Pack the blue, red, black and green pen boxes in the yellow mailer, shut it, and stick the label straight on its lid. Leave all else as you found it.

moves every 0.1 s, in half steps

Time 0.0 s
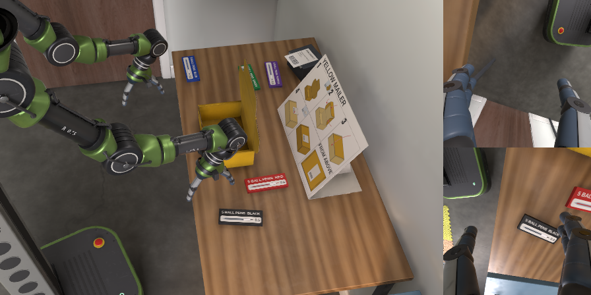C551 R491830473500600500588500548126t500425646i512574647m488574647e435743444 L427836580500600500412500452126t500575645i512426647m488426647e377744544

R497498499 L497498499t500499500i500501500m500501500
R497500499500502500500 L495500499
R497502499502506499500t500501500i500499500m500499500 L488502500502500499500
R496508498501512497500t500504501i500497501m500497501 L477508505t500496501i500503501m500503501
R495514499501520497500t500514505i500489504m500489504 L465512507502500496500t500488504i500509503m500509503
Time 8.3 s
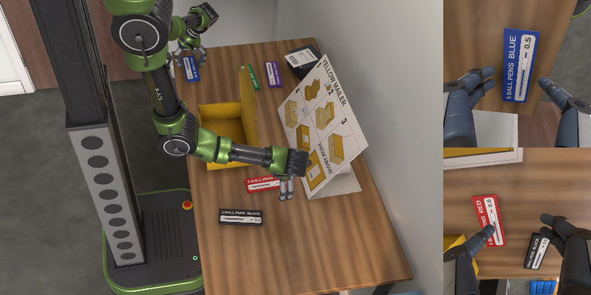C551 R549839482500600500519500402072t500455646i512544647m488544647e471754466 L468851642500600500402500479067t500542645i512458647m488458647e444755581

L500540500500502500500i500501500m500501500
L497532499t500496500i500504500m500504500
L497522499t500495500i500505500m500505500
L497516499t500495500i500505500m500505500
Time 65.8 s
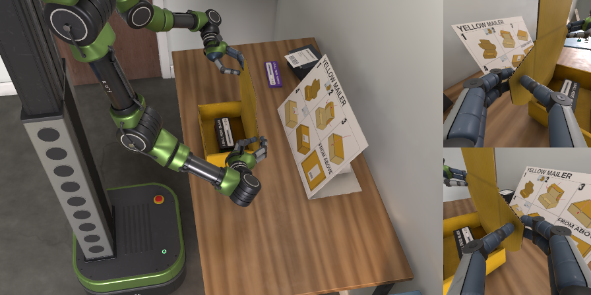C551 R529811506549520585587484453009t500487645i512513647m488513647e445753469 L516811590572520434431516430009t500513645i512487647m488487647e427751597

Rt500504500i500495500m500495500 Lt500496500i500505500m500505500
Rt500504500i500495500m500495500 Lt500498500i500505500m500505500
Rt500501499i500499499m500499499 Li500501500m500501500
R496498500500502500500t500509496i500493497m500493497 L497500499500498500500t500491496i500506497m500506497
R491498501500506500500t500516492i500487494m500487494 L493498497500494500500t500484492i500512494m500512494
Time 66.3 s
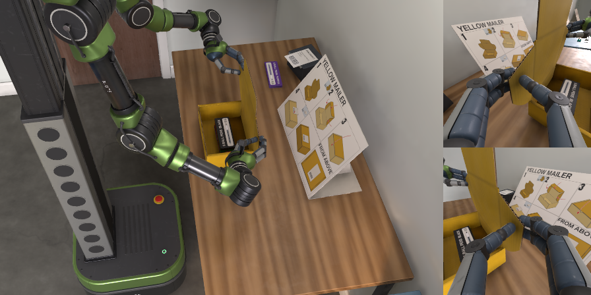C551 R529811506550520585587484453003t500490645i512510646m488510646e445753469 L516811590572520434431516429004t500511645i512490647m488490647e427751597

R484498500499516503500t500520490i500485493m500485493 L487498494499484503500t500479489i500516492m500515492
R479498501499526503500t500518490i500485493 L479498492499474503500t500481490
R472500503501538502500i500485493m500485493 L474498488500462500500m500514493
R467500504500548500500t500517491 L470498485500452500500
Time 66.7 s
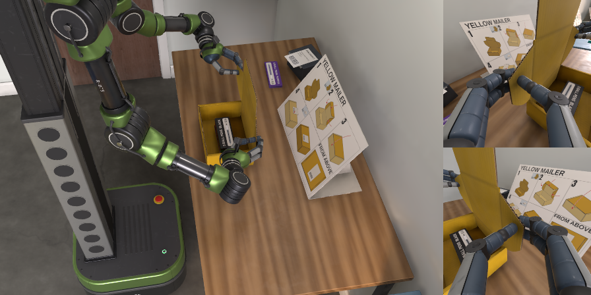C551 R526811506560521577580485442000t500492644i512509646m488509646e434754471 L514811589580522444441515421000t500508644i512492646m488492646e418754591

R463498508501552502500 L469498479498446501500m500515493
R460498515502554503500m500484492 L467498473497444502500
R458498523506554506500 L467498464493446504500
R456498531508552509500 L466498455490448506500
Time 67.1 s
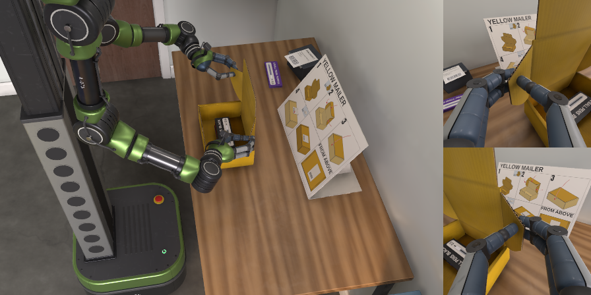C551 R521811508580522555559487420000t500493643i512509646m488509646e412754476 L509811585593523471468513406000t500507643i512491646m488491646e399754578

R454496540513550511500 L469498449484450508500
R456496548516546511500 L472498442480454505500t500485492i500516493
R459500548520542509500 L475500440479460504500
R464506545520534506500 L477506444480466498500
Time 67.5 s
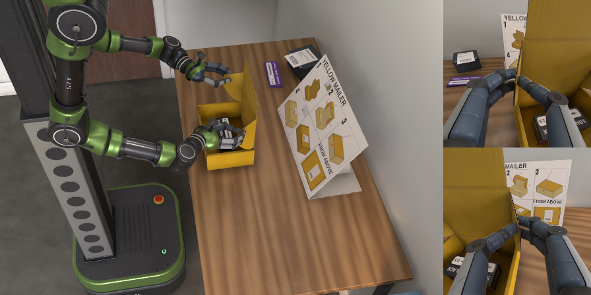C551 R514811514591524533534498406000t500493643i512507645m488508645e397751470 L505811577597524496495503400000t500507644i512493645m488493645e382751575

R463516536517526501500 L475516454484474496500
R459524525515516498500 L468524466486484492500
R456534513512508493500 L462532476491492489500i500513494m500513494
R454540502510502489500 L457540484494498487500
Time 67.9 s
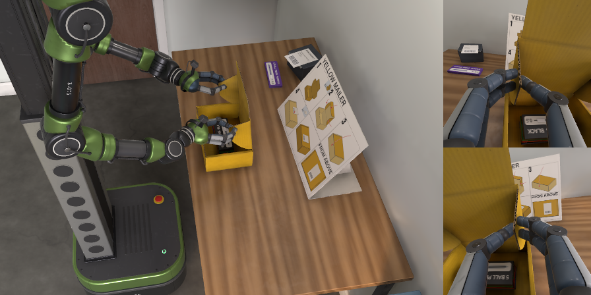C551 R508813519595522524523506403000t500492644i512507645m488507645e397750461 L501813571597522506507494400000t500508644i512494645m488493645e377750581

R457546495508498486500 L457548491496502486500
R461552493506494487500 L461552493498506485500
R466556495505492485500i500489496m500486494 L466556497500508484500t500483491i500511496
R471558494504490484500 L470560497502510485500
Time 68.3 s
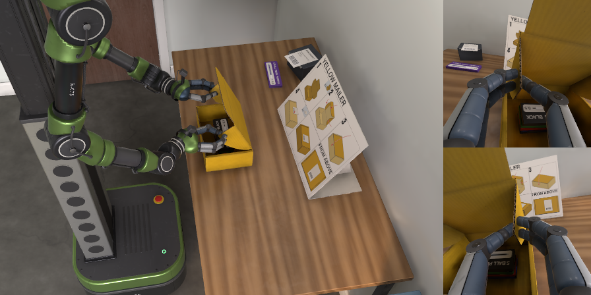C551 R500821517596511526525509404000t500492644i512507644m488507645e401751462 L492821569599511504505491400000t500508644i512494644m488492645e380751581

R476556496502488485500 L476558498502512485500
R482552497501488486500 L481554500502512487500
R487542498500490488500 L486544499501510490500
R493530500501492490500 L491532501500508493500
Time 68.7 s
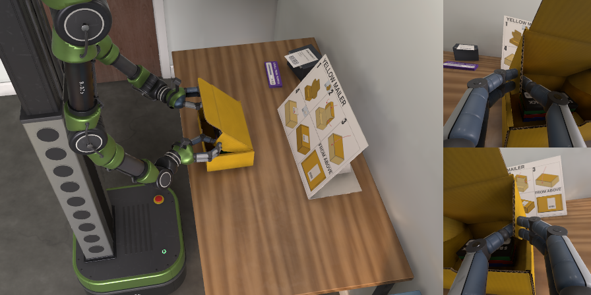C551 R496830516595502532531508405000t500492644i512507644m488508646e411754469 L488830569600502498498493400000t500508644i512494644m488492646e393754580

R496516500 L496520500
R499508503 L499512498502502499500m500515493
hold
hold
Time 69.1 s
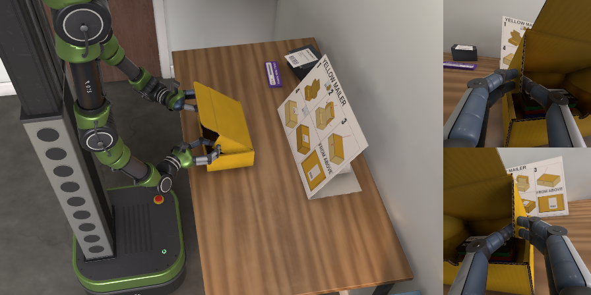C551 R495832516594499533533507406000t500492644i512507644m488508646e416754471 L487832569600499497497493400000t500508644i512494644m488492646e398754581

Rm500485492
hold
Lt500488494i500507497m500511495
Lt500496499i500502500m500503499
Lt500501500i500499500m500499500
Lt500502500i500498500m500498500
Lt500503500i500497500m500497500
Lt500504500i500496500m500496500
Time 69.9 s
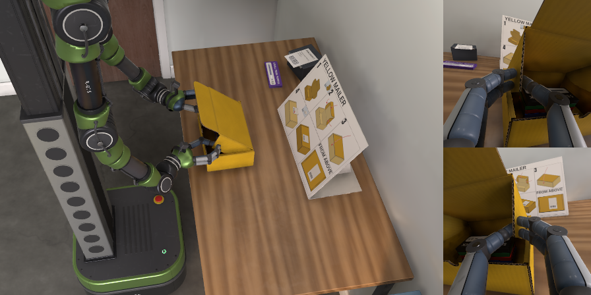C551 R495832516594499533533507406000t500492644i512507644m488508646e416754471 L487832569600500497497493400003t500510644i512491645m488489646e398754581

L500500500t500506501i500493501m500494500
Ri500490497m500484492 Lt500506501i500492502m500494500
Li500494501m500496500
Li500498501m500499500
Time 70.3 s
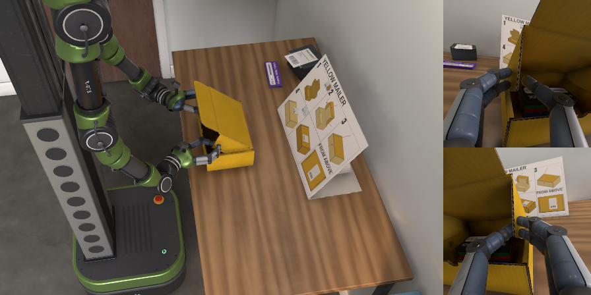C551 R496832516594499533533507406000t500492644i512507644m488508646e416754471 L488832569600500496496493400016t500516645i512484646m488483646e398754581

L498500501
L493500500t500501500
L484500500
L468498501502500499500
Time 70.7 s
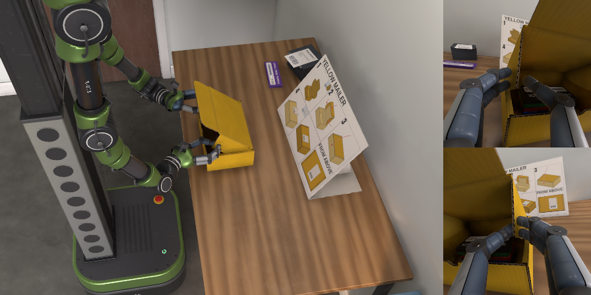C551 R496832516594499533533507406000t500492644i512507645m488508646e416754471 L486832569600500496496494400018t500518645i512483647m488483646e398754580

L453496500505500497500t500501500i500499500
L440494494513500494500
L432490485524502493500t500502500m500499500
L436484471537504492500i500499500
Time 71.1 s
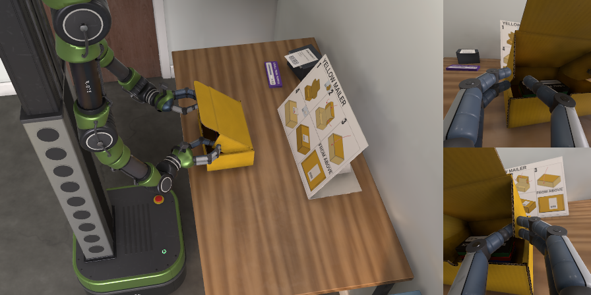C551 R496832516594499533533507406000t500492644i512507645m488508646e416754471 L476831568600498496496503400020t500519645i512482647m488482646e390753577

L444480461547510493500t500502500i500498500m500498500
L455472453555518495500
L467462450561524500500t500502500i500498500m500498500
L478450452566528504500
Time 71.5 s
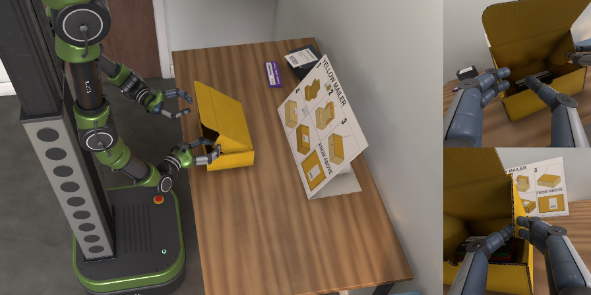C551 R496832516594499533533507406000t500492644i512507645m488508646e416754471 L469827560599498486487531406023t500521646i512480647m488481646e373748575

L484440458569530510500t500502500i500498500m500498500
L486434466568530512500
L487430471568528512500i500498500m500498500
L491432477562524507500t500501500
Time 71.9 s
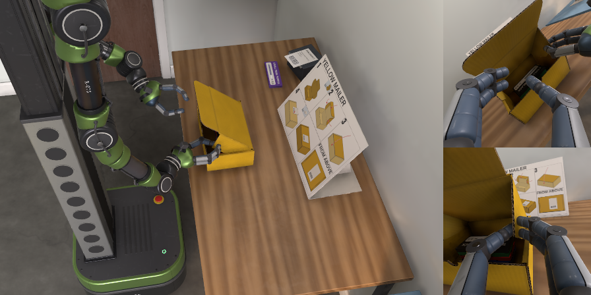C551 R496832516594499533533507406000t500492644i512507645m488508646e416754471 L465816552593517469466567434027t500523646i512478647m488479647e356740586

L495436480556520504500
L500442481550516502500
L506450480547512500500
L514458480546510498500
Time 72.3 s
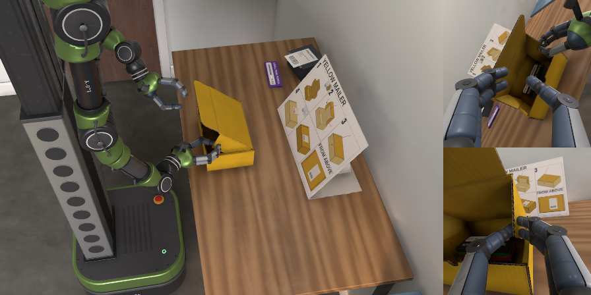C551 R495832516594499533533507406000t500492644i512507645m488508646e416754471 L465807548589529466459582461029t500523646i512478647m488478647e355735608

L519462481545506496500
L530468480546502495500
L543472479548500494500t500498500i500502500m500502500
L552482478539498495500t500496499i500504499m500503499
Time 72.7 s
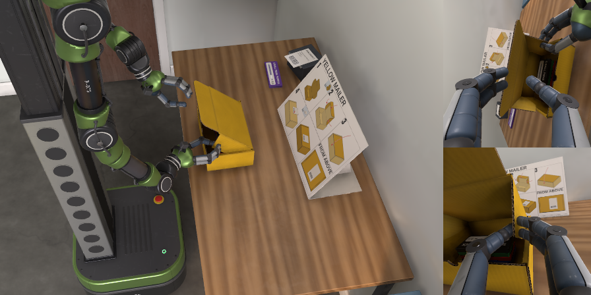C551 R495832516594499533533507406000t500492644i512507645m488508646e416754471 L470802544589535471460591486027t500522646i512478647m488479646e367738619

Ri500491497m500483491 L556496480527496495500t500498500i500502500m500501500
L551506483515496498500t500495499i500504499m500503499
L544512487t500499500i500501500m500500501
L530512491t500496500i500505500m500504500
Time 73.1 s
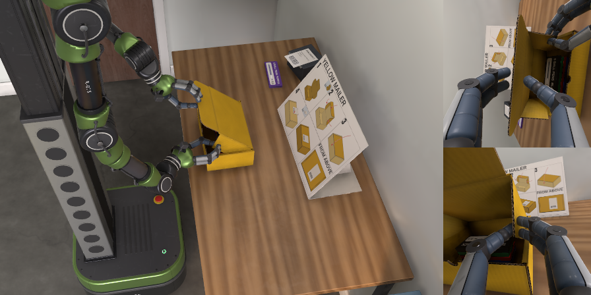C551 R496832516594499533533507406000t500492644i512507645m488508646e416754471 L479803541590536476462592494021t500519645i512482646m488480646e374744613

L520510495t500496500
L511506498i500505500m500505500
L506502499t500496500i500505500m500504500
Lt500496500i500505500m500504500
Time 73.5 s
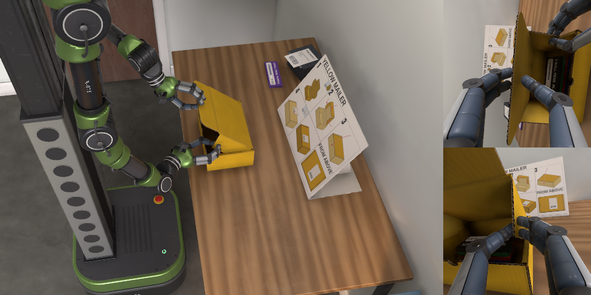C551 R495832516594499533533507406000t500492644i512507645m488508646e416754471 L481804541590536476461592494011t500514645i512487647m488485646e375745611

Li500505500m500505500
Lt500496500i500505500
Lt500496500i500500499m500505500
Lt500496500i500499499m500505500
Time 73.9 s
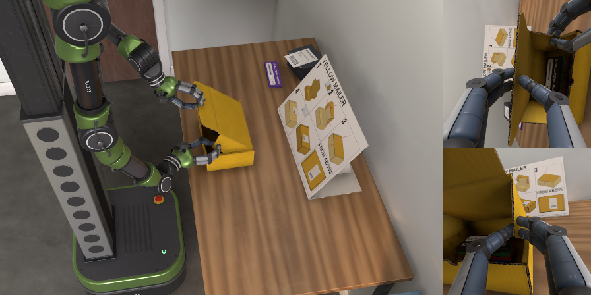C551 R495832516594499533533507406000t500492644i512507645m488508646e416754471 L481804541590536476461592494004t500510645i512490647m488490646e375745611

Lt500498500m500505500
Lt500501500i500499500m500505500
Lt500494497i500505498m500505497
Lt500486493i500512496m500510495
Rt500518490i500492498 Lt500480489i500516493m500514492
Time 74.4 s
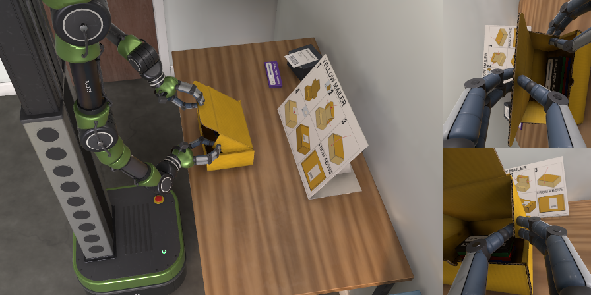C551 R496832516594499533533507406000t500492644i512507645m488508646e416754471 L481804541590536476461592494000t500508644i512490646m488493646e375745611

hold
Lm500514493
Lt500483491
L498500501501500497500
L498504501501500495500
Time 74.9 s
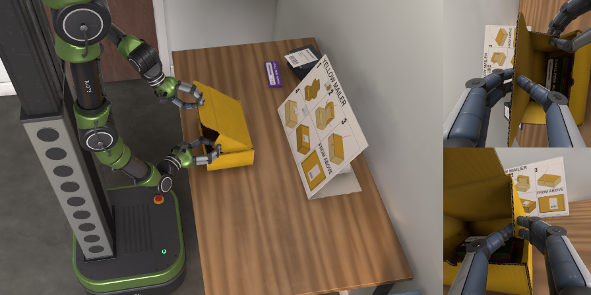C551 R496832516594499533533507406000t500492644i512507645m488508646e416754471 L481804541590536476462592494000t500507644i512491646m488494646e375745611

L494508501503500489500
L491516501504500479500
L488522500506500471500
L486530499507500461500
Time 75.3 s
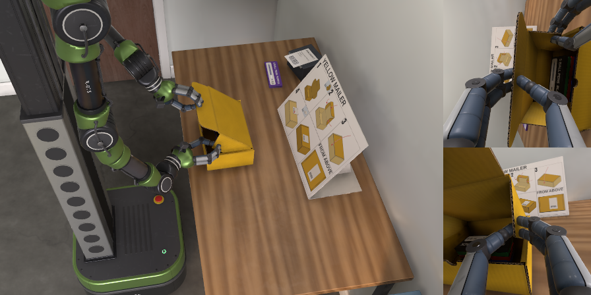C551 R495832516594500533533507406000t500492644i512507645m488508646e416754471 L480806541594524477474597496000t500506644i512490646m488493646e378745614

L487536498507500458500
L489540497506500459500
Rm500482490 L491542496504500465500t500485492i500516493m500516492
L496546498505500469500
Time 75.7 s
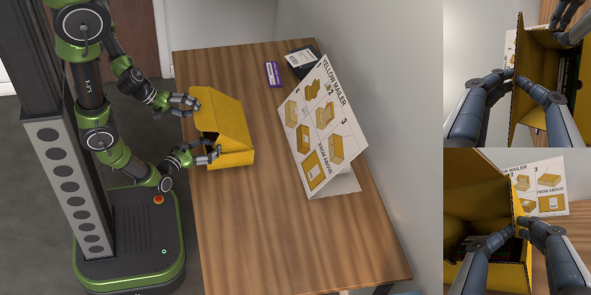C551 R496832517594500533533507406000t500492644i512507645m488508646e417754471 L478811541597505478495600500000t500506643i512490645m488492646e386746616

L501546497503502475500
L506546499504500479500
L510546501503500482500
L514542501504500484500i500513495
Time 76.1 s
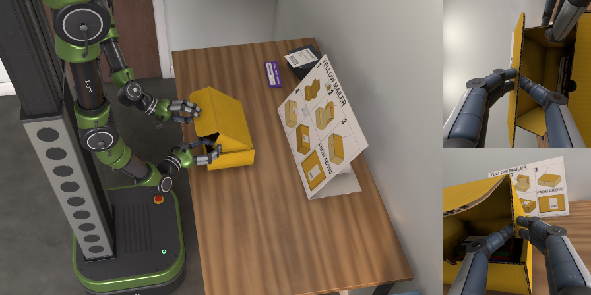C551 R496832517594499533533507406000t500492644i512507645m488508646e417754471 L478818541597491478510599502000t500506644i512492645m488491646e392749610

L514534501502500487500
L512526500501500490500i500511495m500519491
L509518499
Lt500483491i500510496m500518492
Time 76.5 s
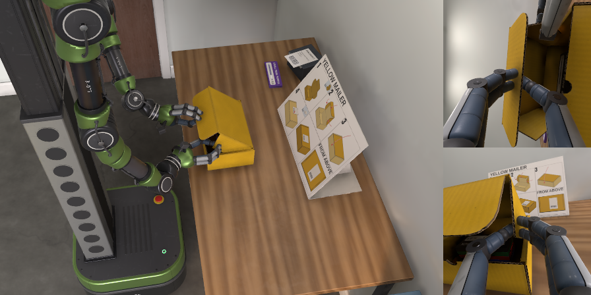C551 R496832516594500533533507406000t500492644i512507645m488508646e417754471 L480822541596483478518598503000t500508645i512493645m488489646e395752604

hold
L504506500
hold
hold
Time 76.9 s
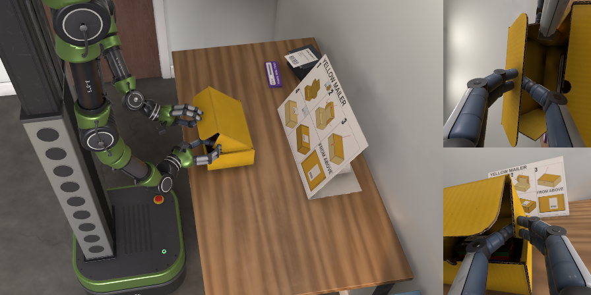C551 R496832516594499533533507406000t500492644i512507645m488508646e417754471 L480823541596483478519598504000t500508645i512493645m488489646e395752604

Lt500485492i500508497m500517494
Lt500493497i500504499m500507498
Lt500501500i500499500m500499500
Lt500502500i500498500m500498500
Lt500503500i500497500m500498500
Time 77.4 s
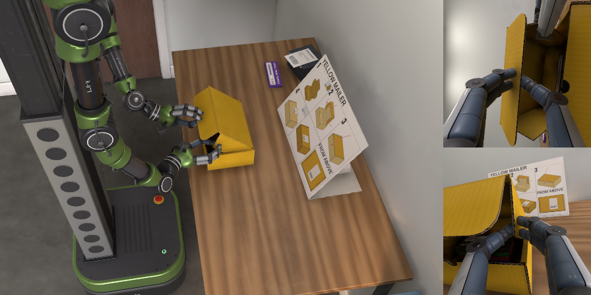C551 R496832516594499533533507406000t500492644i512507645m488508646e417754471 L480823541596484477518598503004t500509645i512490646m488486646e395752604

Lt500504500i500497500m500497500
Lt500507500i500494500m500495500
Lt500507500i500493500m500495500
L502500499500500500500i500493501m500496500
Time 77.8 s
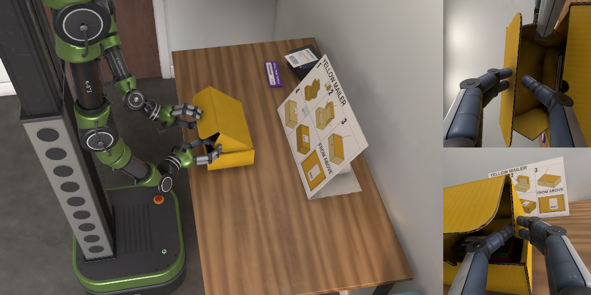C551 R496832516594499533533507406000t500492644i512507645m488508646e417754471 L480823541596484477517598503016t500515645i512484646m488481647e395752604

Li500495501
hold
L497500502
L489500502m500503499
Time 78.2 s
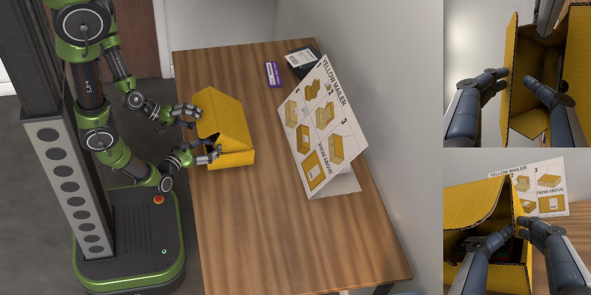C551 R496832516594499533533507406000t500492644i512507645m488508646e417754471 L480823541596484477517598503023t500518645i512479647m488477647e395752604

L474502507i500501500
L459504509i500500499m500502499
L448500511500500504500t500496499i500504499m500504499
L446492507498500508500t500493498i500507498m500506498
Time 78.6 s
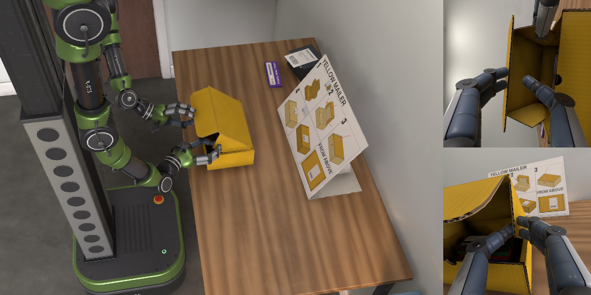C551 R496832516594499533533507406000t500492644i512507645m488508646e416754471 L473824542596485477516599503020t500516645i512480646m488477647e397751608

L456478501498500513500t500496499i500505499
L468468498499498517500t500503500i500499500m500502500
L480458494499498522500t500510502i500494501m500497501
L489454490498498524500t500508501i500496501m500498501
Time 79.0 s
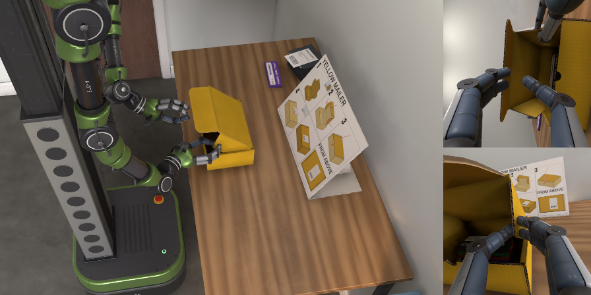C551 R496832516594499533533507406000t500492644i512507645m488508646e416754471 L468818542598496478505600502022t500519645i512480646m488479646e400748617

L495452491497498525500t500509501i500494501m500495501
L500450493497496525500t500504500i500497500m500498500
L503450493495496526500t500506500i500494500m500494500
L505452492496498528500t500502500i500497500m500497500
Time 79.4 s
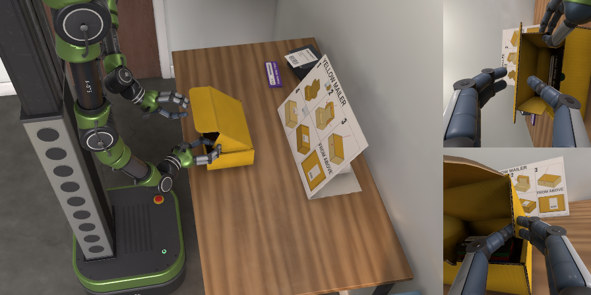C551 R496832516594499533533507406000t500492644i512507645m488508646e416754471 L468810541597511480489599500034t500526645i512475646m488475647e396745623

L509454495496498528500t500506500i500494500m500494500
L510454494496500528500t500503500i500497500m500497500
Rt500517491m500481490 L514458496495500526500t500506500i500494500m500494500
L517460497495500526500t500502500i500498500m500497500
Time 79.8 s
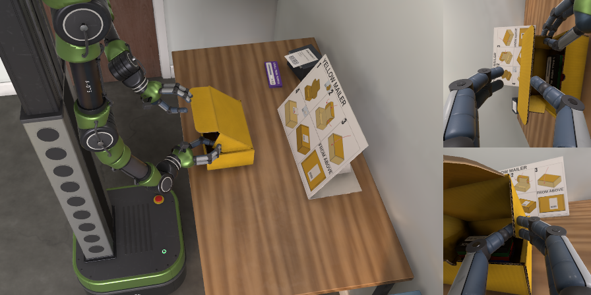C551 R496832516594499533533507406000t500492644i512507645m488508646e416754471 L470803540594527480472596497044t500531645i512470647m488470647e387743625

L522464498493500527500t500505500i500495500m500495500
L528470500493500527500t500503500i500497500m500498500
L534476503493502527500t500504500i500496500m500496500
L541482506492502526500t500503500i500497500
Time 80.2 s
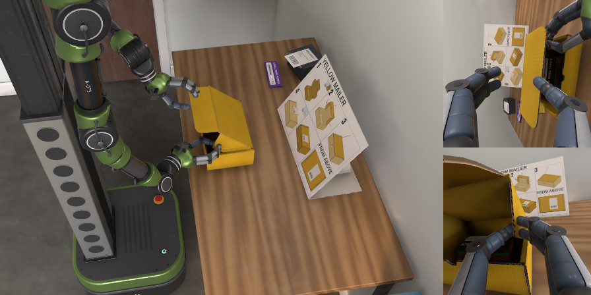C551 R496832517594499533533507406000t500492644i512507645m488508646e416754471 L474799540589540479458591494050t500534645i512467647m488467647e378743618

L547488509491504527500
L549494512491504527500
L548500513491506527500
L542508512489506525500
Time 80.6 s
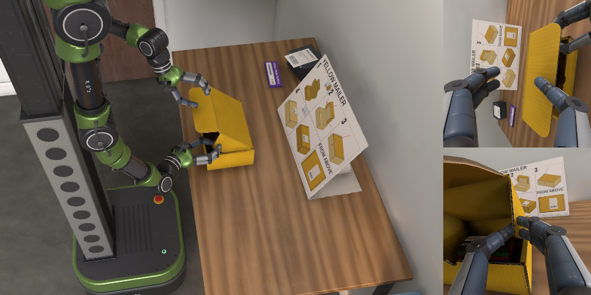C551 R496832516594499533533507406000t500492644i512507645m488508646e416754471 L483798543580554474442581490054t500536645i512465647m488465647e374746603

L529518508491504524500
L518526506494502520500
L507532503494502518500
L498534501498500515500
